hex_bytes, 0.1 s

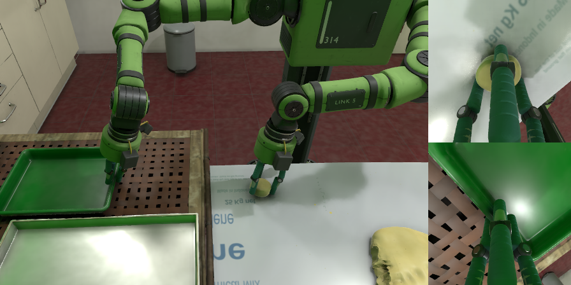R -246 586 531, -34 94 -2, -94 -34 -4, 16. L 115 592 509, -16 98 -13, -93 -11 36, 44. Camera 611, 0 67 75, 100 0 0

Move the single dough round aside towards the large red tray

7F87B47CC8297FC7FEFFA7FC7F57A0800800800941
